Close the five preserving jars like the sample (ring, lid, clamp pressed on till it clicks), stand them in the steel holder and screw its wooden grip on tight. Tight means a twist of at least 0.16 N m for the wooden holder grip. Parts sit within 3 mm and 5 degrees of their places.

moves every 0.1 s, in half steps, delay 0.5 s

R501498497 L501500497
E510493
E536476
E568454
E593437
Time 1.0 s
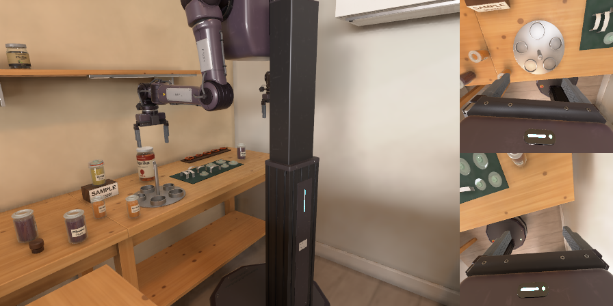C514 R559552655500600500578500563110e569511566 L419562538500600500578500563110e490511482

E600432
E586442
E555463
hold
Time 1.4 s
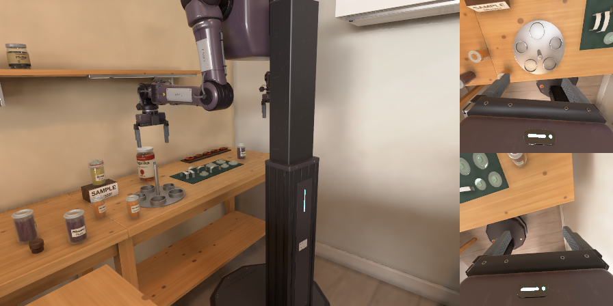C514 R559552655500600500578500563110e569511566 L419562538500600500578500563110e490511481

hold
hold
hold
hold
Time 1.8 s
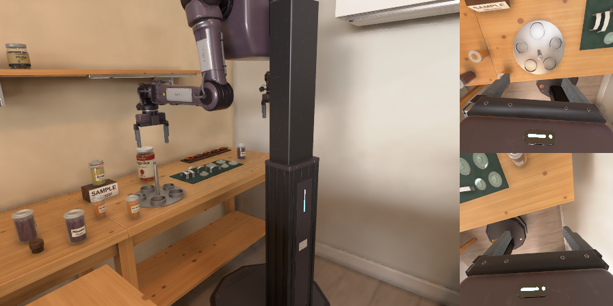C514 R559552655500600500578500563110e569511566 L419562538500600500578500563110e490511481

hold
R500500502516500502500 L498498502510500512500
R500498506532500502500 L494498504520500524500
R502496504536500502500 L494498502524500528500
R500496506536500504500 L496496500522500528500
R498496508538500504500 L496496500514500518500
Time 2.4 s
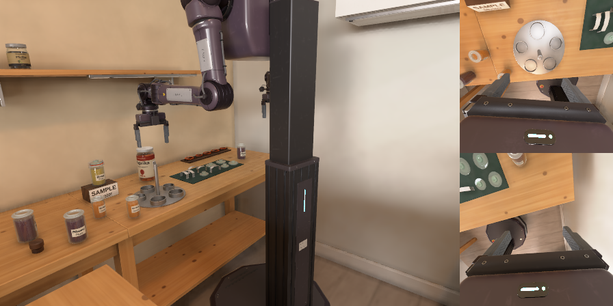C514 R559552655500600500578500563110e569511566 L419562538500600500578500563110e490511481

R498496508536500502500
R498498504522500502500 L498500502
R500498502
hold
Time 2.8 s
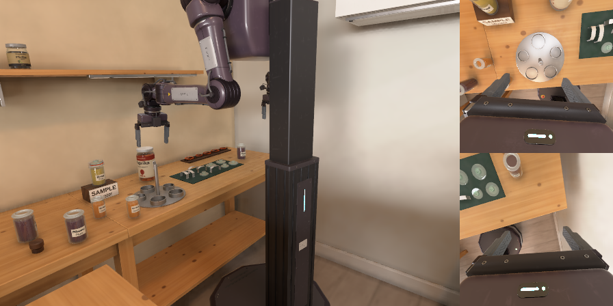C514 R559552657498598521578488562110e569511554 L418562539483598513578505563110e499508475

hold
hold
hold
R502498496 L502498496
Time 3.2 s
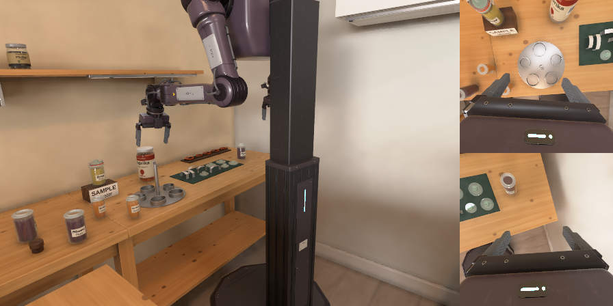C514 R558551658496591540578478558110e569510546 L417562539478596517577506563110e500508474

R502498494 L502498496
hold
hold
hold
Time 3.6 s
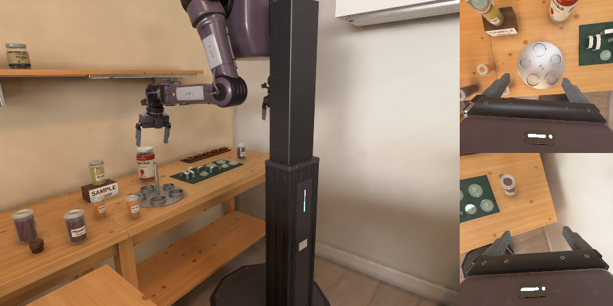C514 R558551658496591540578478558110e569510546 L417562539478596517577506563110e501507474

hold
Le488500488
Le478500480
R500498498 Le474502482
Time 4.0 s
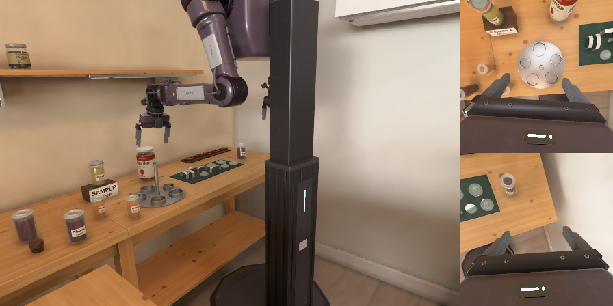C514 R559551658496591540578478558110e569510546 L418562539478596517577506563110e501507474

Le474502486
Le472502488
Le468502488
Le464502488
Le460500486
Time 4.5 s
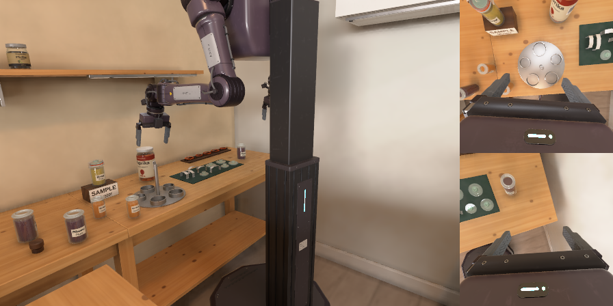C514 R559551658496591540578478558110e569510546 L418562539478596516577507563110e497507470

Le456498486
L502500500e450496483
Le442492479
Le436486477
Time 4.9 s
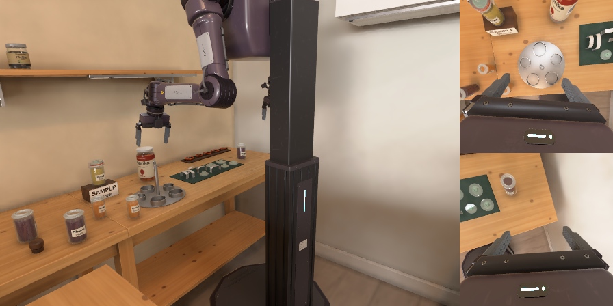C514 R559551658496591540578478558110e569510546 L417562539478596516577507563110e490508466

Le428480475
Le422474473
Le418468475
Le414460477
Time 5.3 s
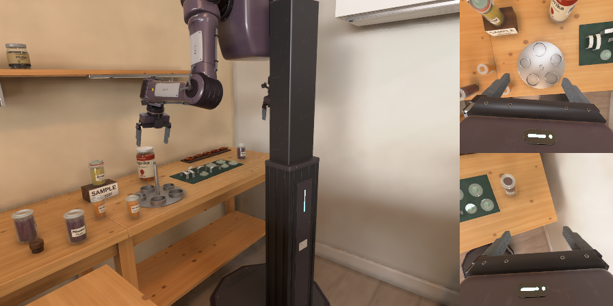C514 R559551658496591540578478558110e569510546 L418562539478596517577507563110e479506461

L504498498e412452481
L504498500e412446487
Le416444495
Le422442501
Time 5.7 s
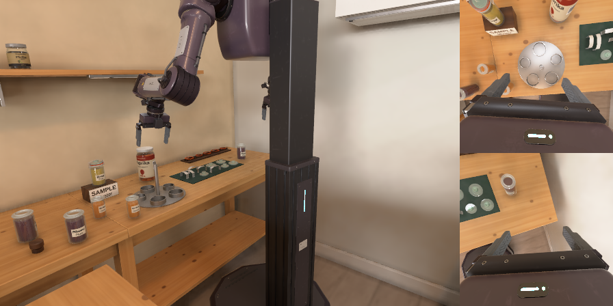C514 R558551658496591540578478558110e569510546 L417562539478596517577507563110e462500454

Le428442505
L502498498e442448509
L502498498500500498500e468472508
L504498498
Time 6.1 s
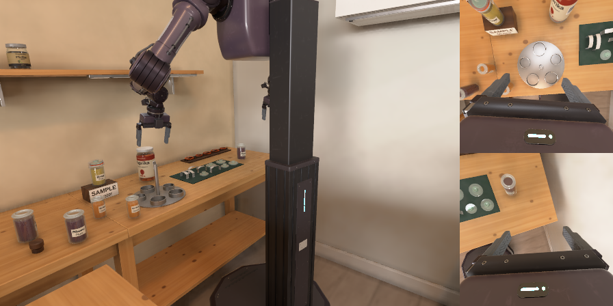C514 R558551658496591540578478558110e569510546 L417562539478596516577507563110e443489451

hold
hold
hold
hold
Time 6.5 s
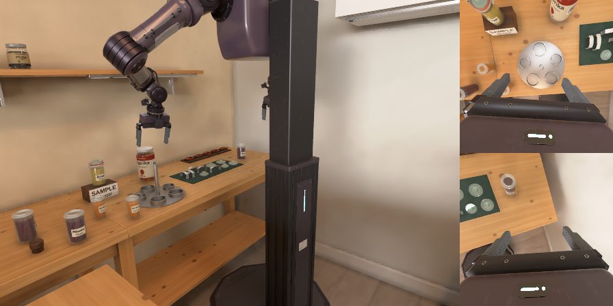C514 R558551658496591540578478558110e569510546 L417562539478596516577507564110e431478452

Re522500506
Re536500508
Re536500510
Re532500512
Re530500516
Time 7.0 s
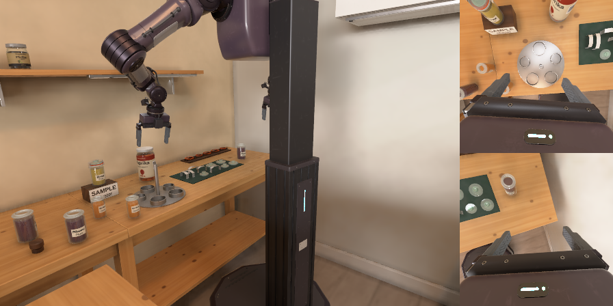C514 R558551657496591540578478558110e569510546 L418562539479596516577506563110e431478452

Re532498518
Re534496520
Re536496524
Re540494528
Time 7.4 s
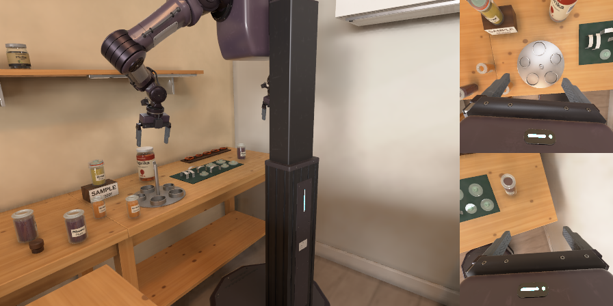C514 R558551658496591541578478558110e577510547 L418562539479596516577506563110e431478452

Re544492530
Re548488535
Re552482539
Re558476541
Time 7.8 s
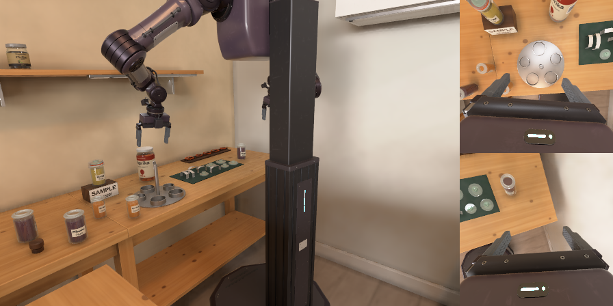C514 R558551658496591541578477558110e585509551 L417562539479596516577506563110e431478452

Re562470545
Re563464549
Re563456553
Re561448557
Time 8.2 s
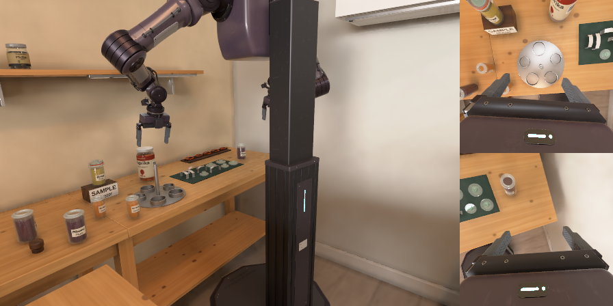C514 R558551658496591541578477558110e597506558 L418562539479596516577506563110e431478452

Re559440561
R500498500e553432565
Re545426567
Re537422568
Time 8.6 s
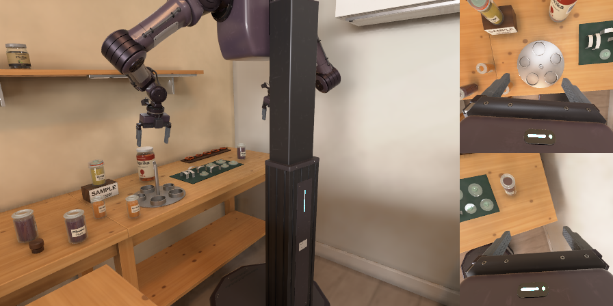C514 R559551658496591541578477558110e611498569 L418562539479596516577506563110e431478452

Re529418566
R500498496e517424560
Re508454538
hold
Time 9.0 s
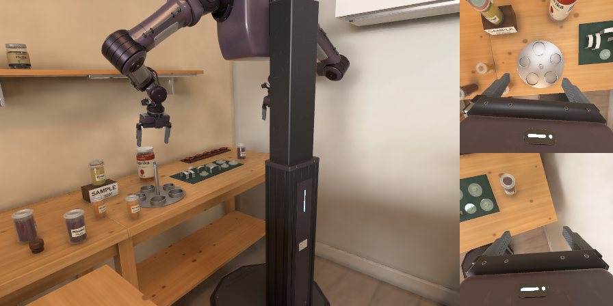C514 R559551658496591541578477558110e623483582 L418562539478596516577506563110e431478452

hold
hold
hold
hold
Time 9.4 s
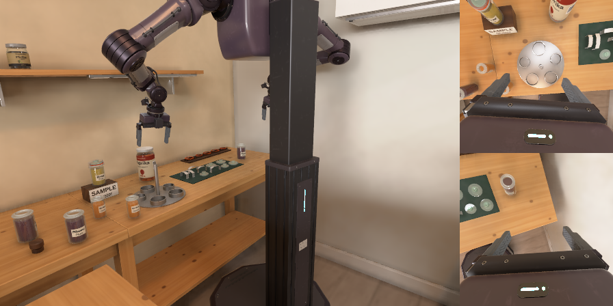C514 R559551658496591541578477558110e627468594 L418562539478596516577506563110e431478452

R502498500
Re500508502 Le498508502
R502496498e500514504 L500498498e496514502
Re502518504 Le494520502
Re500520506 Le494524502
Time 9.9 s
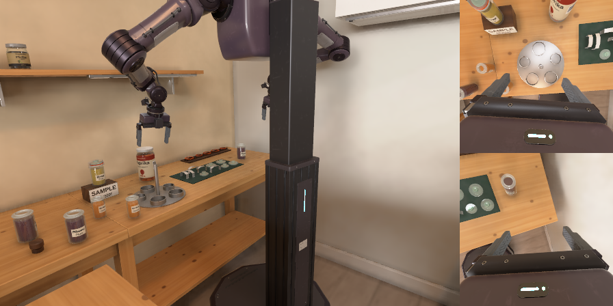C514 R558551658496591540578478558110e628468594 L418562539478596516577506563110e431478452

Re500524506 Le494526504
Re500526508 Le492530504
Re500528510 Le490534506
Re500530510 Le490536508
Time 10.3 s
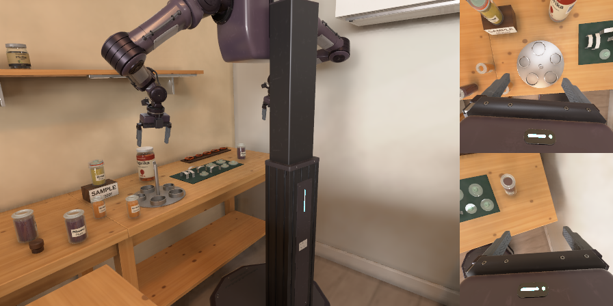C514 R559551658496591541578478558110e628470594 L418562539478596517577506563110e430481452

Re498530510 Le490536508
Re498530510 Le490534510
Re498528512 Le490534510
Re498526514 Le486530510
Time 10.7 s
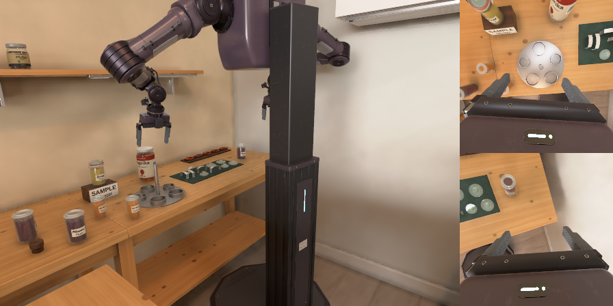C514 R559551658496591541578478558110e628476596 L418562539478596517577506563110e428487452

Re498526514 Le476514512
Re498526514 Le470498512
Re498522512 L500500498e472492510
R500500498e498516512 Le478492508
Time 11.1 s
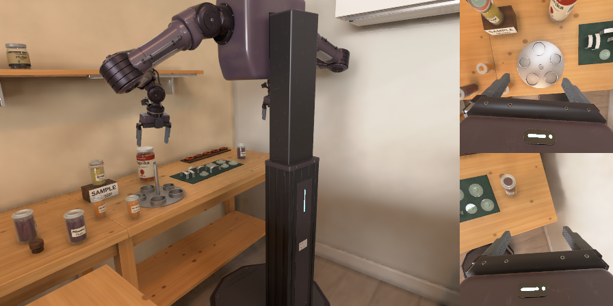C514 R559551658496591540578478558110e629482597 L418561539478596517577506563110e426494454

Re498512510 Le484492506
Re498508508 Le488496504
hold
hold
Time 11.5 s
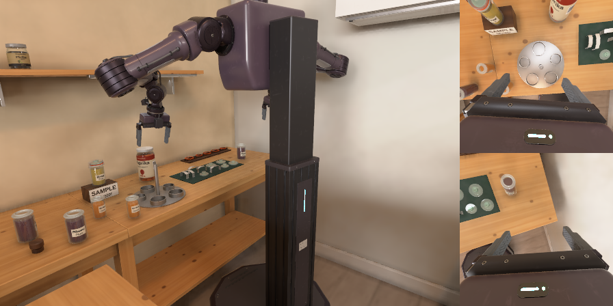C514 R559551658496591540578478558110e628489599 L418561539478596517577506564110e421494455

L502502498
hold
R502500498
hold
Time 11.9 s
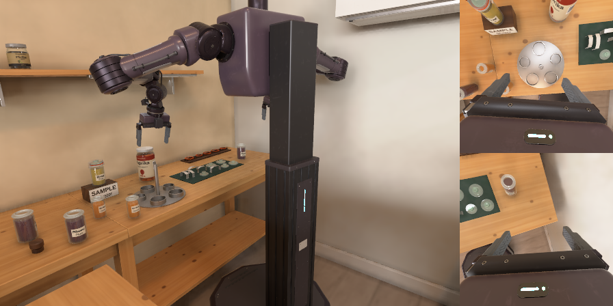C514 R558551658496591540578478558110e628491600 L418561539478596517577506564110e418493456

L500498498500500500474
L482494492e494480494
L458488484498500496500e490454486
L432482473496500494500e492438480
L410476465494500492500
L396474461494500492500
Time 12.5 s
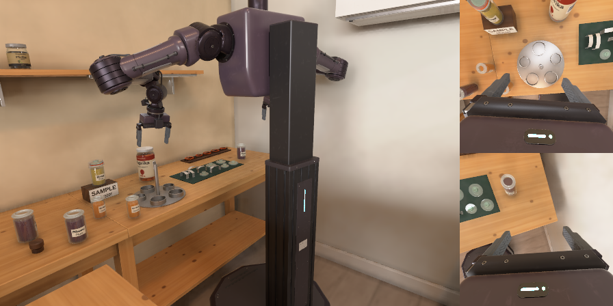C514 R559551658496591540578478558110e628491600 L418562539478596516577506564110e418493456

L390472459492500490500
L404474463494500492500
L428480473496500494500
L444484477496500496500e490496518
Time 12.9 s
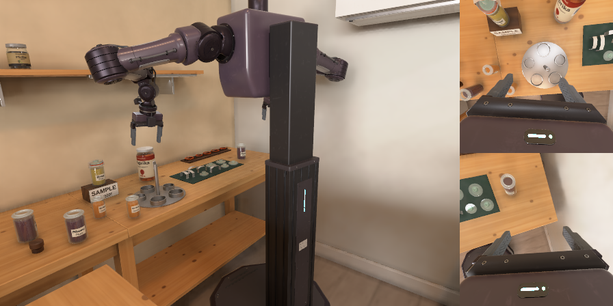C514 R559551658496591540578478558110e628492600 L407559535481597514577506563084e417482452

L448484479496500496500e488478516
L446482477496500498500e486474520
L446484479496500498500e486480522
L446486479496500496500e484478526
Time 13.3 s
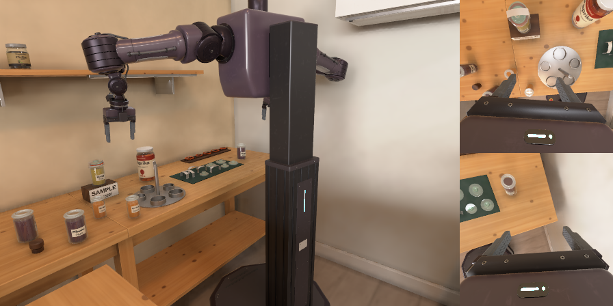C514 R558551658496591540578478558110e628492600 L385553527488599510578503563084e416480452

L446484479496498496500e484474530
Re500492504 L440482477496498496500e484470538
Re502494504 L426480471494500494500e479464556
Re500498504 L416476469494500494500e477462572
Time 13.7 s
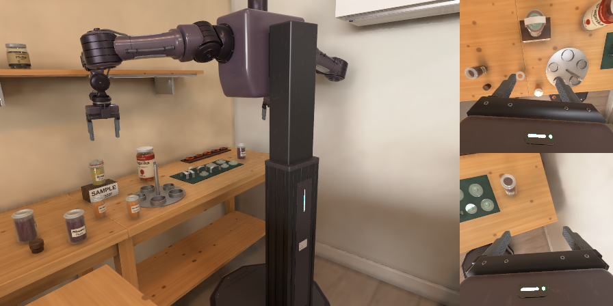C514 R558551658496591540578478558110e628491600 L373550522492599507578502563084e414475456

L426476473494500496500e481466574
L446482479496500498500e487476564
L474490488
L496496494498500500500
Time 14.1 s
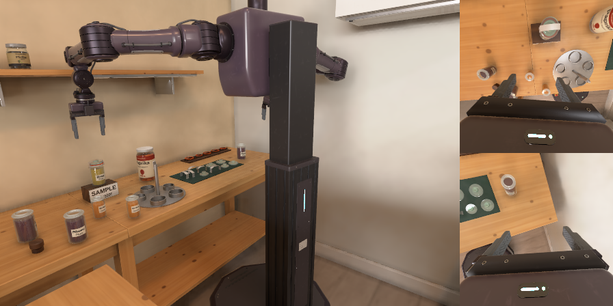C514 R558551658496591541578478558110e628491600 L359547518496600504577500563084e410468464

hold
hold
hold
hold
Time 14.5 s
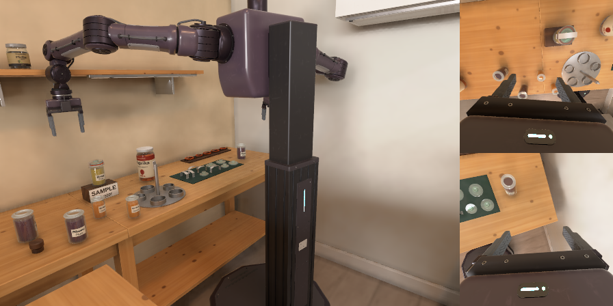C514 R558551658496591540578478558110e628491600 L345543513500600501577500563084e408463475

L504498502
L504498502
hold
hold
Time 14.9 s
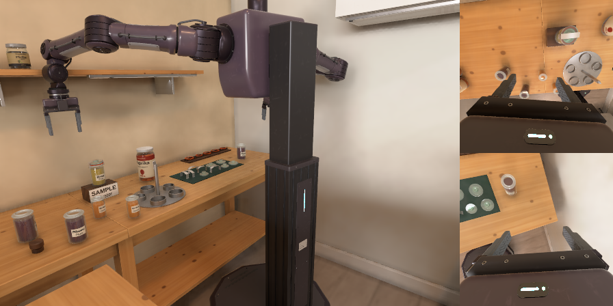C514 R558551658496591540578478558110e628491600 L345543512500600500578500563084e407463476

L502500498
R502506498 L502506498
R502518498e498516504 L504516498e500520504
R504530498e498530504 L504528500e500534504
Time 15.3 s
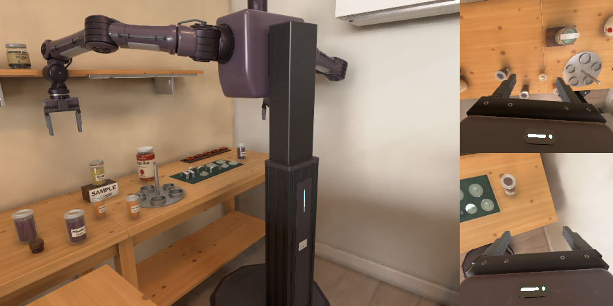C514 R558551658496591541578478558110e628491600 L345543513500600500578500563084e407463476

R504538498e498538504 L502538498e500542504
R502544500e498540504 L502544500e498544506
R502554500e498544502 L502552498e498548506
R502552498e500542502 L502550500e498548506
R504544498e500540502 L502542500e500544504
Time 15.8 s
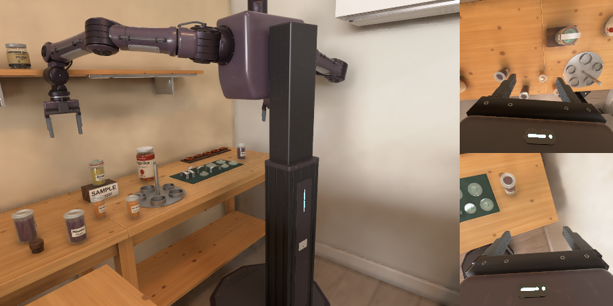C514 R558555657496591540578478558110e628495600 L345547512500600500577500563084e407467476

R504540498e498538504 L504538498e500542504
R502542498e498540504 L504540498e500544504
R502540498e498538504 L502540500e500542506
R502540498e498536504 L502540498e500542506
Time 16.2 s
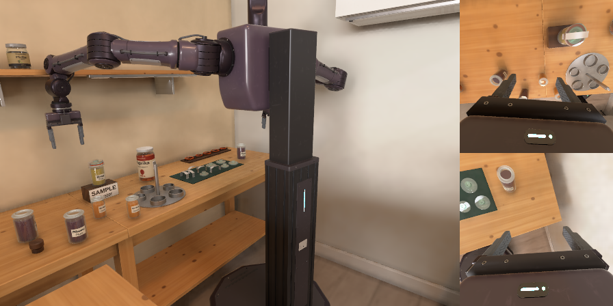C514 R558566658496591540578478558110e628505599 L345558513500600500578500563084e407477476

R502540498e498536504 L502538498e500540504
R502538500e498536504 L502538498e500540504
R504536498e498534504 L502536500e500538506
R504536498e500536504 L502536498e500540506
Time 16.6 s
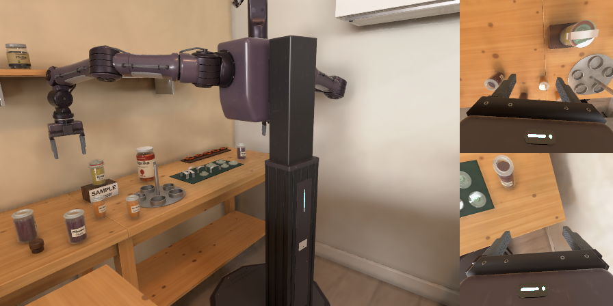C514 R558576658496591541578478558110e628515599 L345567513500600500578500563084e407486476

R502542498e498540504 L502540500e500544504
R502544500e498538504 L502540500e500544504
R502538500e498536504 L502538498e500540504
R502534498e498534504 L502534498e500538504
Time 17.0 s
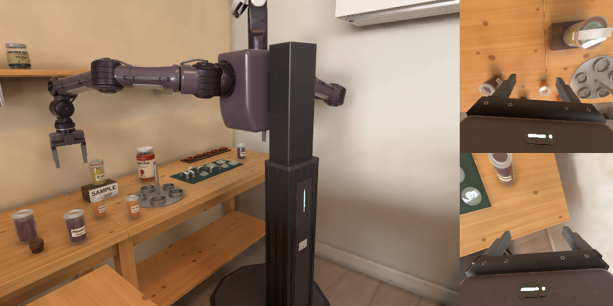C514 R558584658496591540578478558110e628523599 L345576513500600500577500563084e407495476

R502536498e498534504 L502534498e500536504
R502532498e500532506 L502530498e500536504
R502522498e498526508 L502520500e500532504
R504510498 L502508500
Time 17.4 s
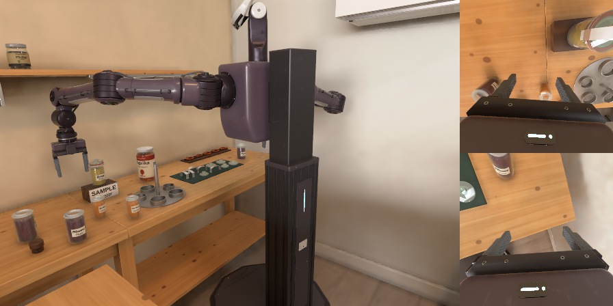C514 R558593658496591540578478558110e628533599 L345585513500600500578500563084e407504476

hold
R502500500
hold
hold
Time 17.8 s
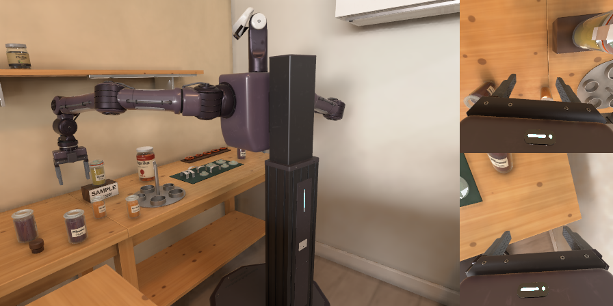C514 R558600657496591540578478558110e628540600 L345592513500600500578500563084e407512476

hold
B501506506
B502519519
B503534535
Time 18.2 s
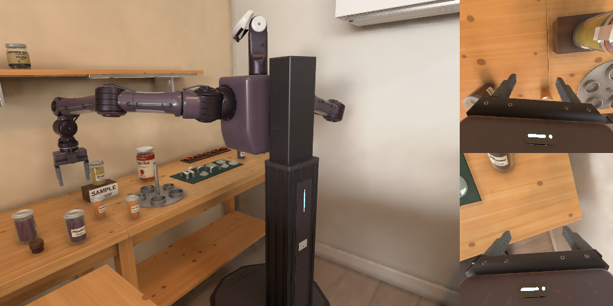C514 R558601658496591540578478558110e628541600 L345592512500600500578500563084e407512476

B504544545
R495492492 B504547548
L502500498 B504543543
B503531531
B501514515
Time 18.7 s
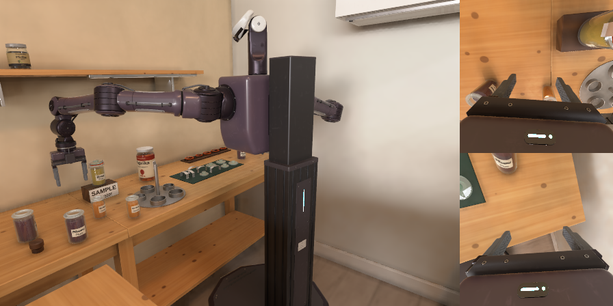C514 R549601656494592540576479561110e617541601 L342591503499600499575501566084e403512465

hold
hold
hold
hold
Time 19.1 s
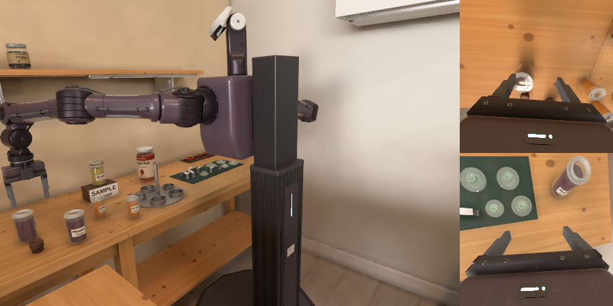C514 R512600644490591540567477571110e590541599 L327593464501600500565499576084e395512437

hold
hold
hold
hold
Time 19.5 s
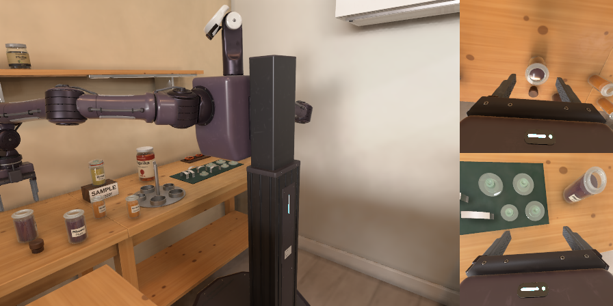C514 R511601644488591539566478572110e589541599 L328591462500600500564500576084e395512437

hold
hold
E486504
E458512
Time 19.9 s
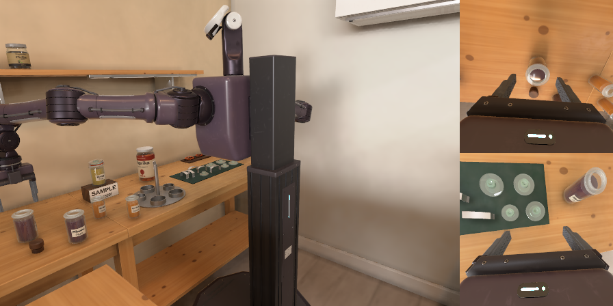C514 R509600643489591539566478572110e589541599 L327592460500600500564500577084e395512437

E425522
E400529
E393531
E406527
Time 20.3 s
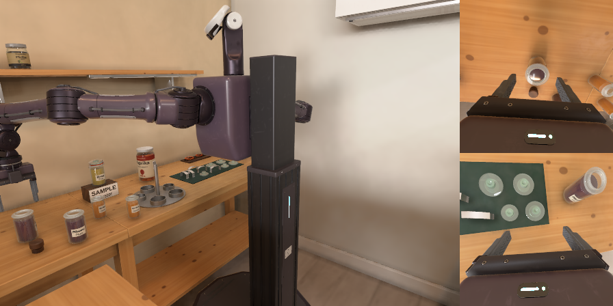C514 R509600643489591539566478572110e589541599 L327592461500600500564500577084e395512437

E437518
hold
hold
hold
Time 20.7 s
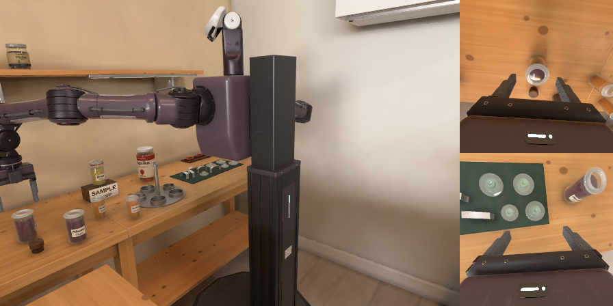C514 R510600643489591539566478572110e589541599 L327592461500600500564500577084e395512437

hold
hold
hold
L506520499
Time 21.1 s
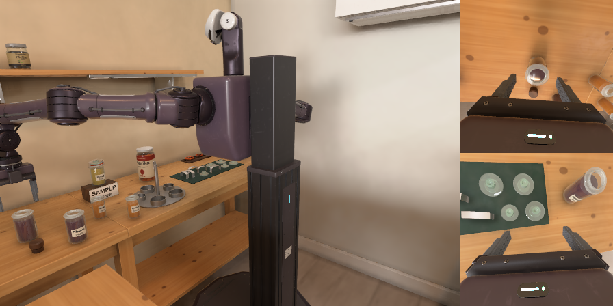C514 R509600643488591539566478572110e589541599 L327592461500600500564500577084e395512437

L509542501e499508503
L506546499e498506505
L503536501
L503526501
L502516499
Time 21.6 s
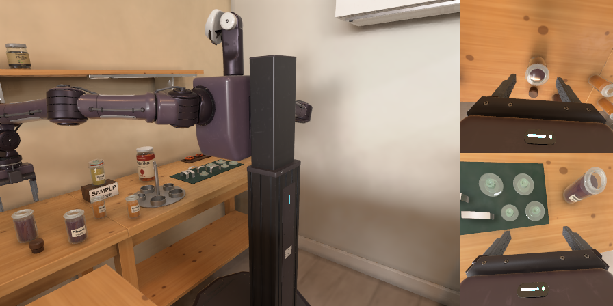C514 R510601643488591539566478572110e589541599 L327594461500600500564500577084e395513436

L502506499
hold
hold
L502498499500500500466
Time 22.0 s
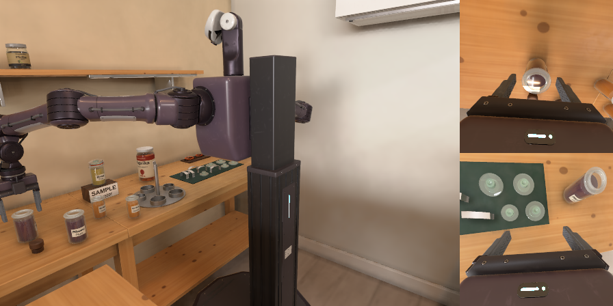C514 R509600643488591539566478572110e589541600 L328603461500600500564500577084e395514437

hold
hold
hold
hold
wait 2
